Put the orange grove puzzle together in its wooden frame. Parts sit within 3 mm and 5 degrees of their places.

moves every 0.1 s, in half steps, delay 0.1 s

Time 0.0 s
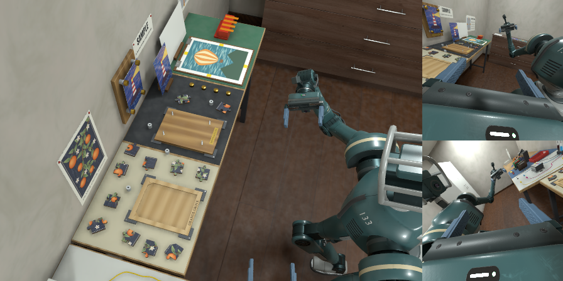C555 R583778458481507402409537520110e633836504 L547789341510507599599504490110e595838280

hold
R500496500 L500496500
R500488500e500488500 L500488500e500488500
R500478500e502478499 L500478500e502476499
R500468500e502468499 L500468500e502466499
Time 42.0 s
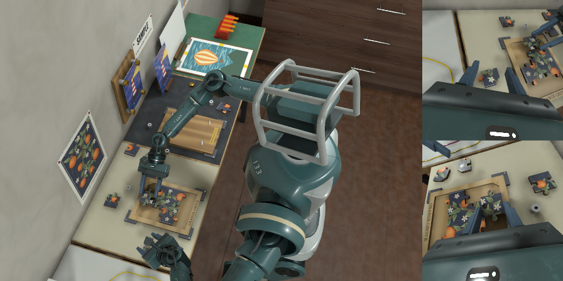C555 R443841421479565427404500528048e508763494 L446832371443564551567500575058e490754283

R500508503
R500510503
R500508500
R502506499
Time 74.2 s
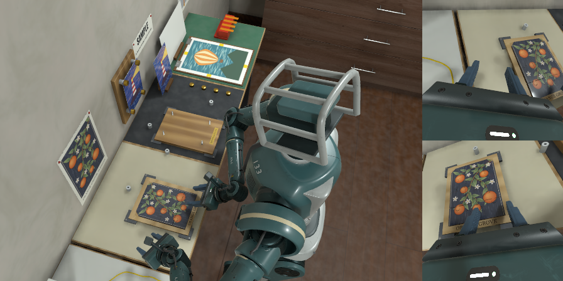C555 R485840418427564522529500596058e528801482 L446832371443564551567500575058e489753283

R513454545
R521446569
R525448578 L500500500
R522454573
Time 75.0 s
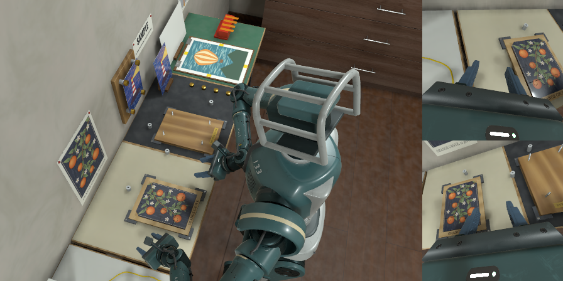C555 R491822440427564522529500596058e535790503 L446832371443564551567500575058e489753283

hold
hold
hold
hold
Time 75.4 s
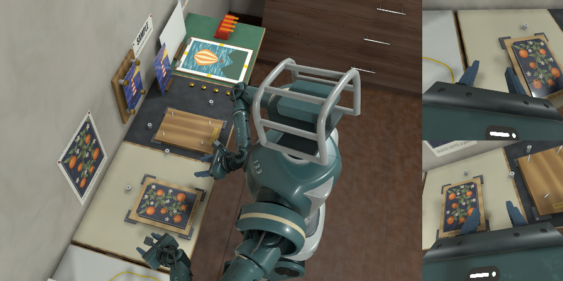C555 R491822440427564522529500596058e534789503 L446832371443564551567500575058e489753283

hold
hold
hold
hold
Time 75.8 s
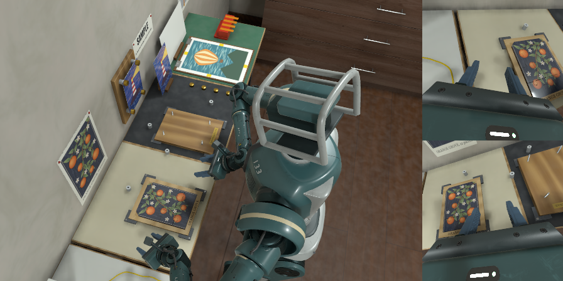C555 R491822440427564522529500596058e534789503 L446832371443564551567500575058e489753284

hold
hold
hold
hold
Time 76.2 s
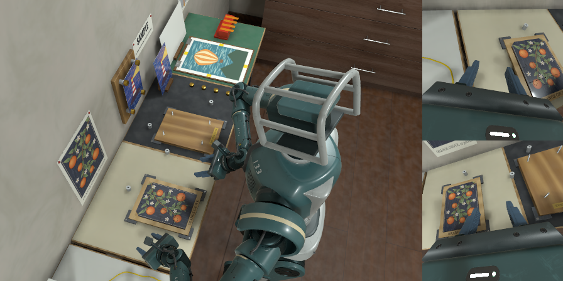C555 R491822440427564522529500596058e534789503 L446832371443564551567500575058e489753284

done
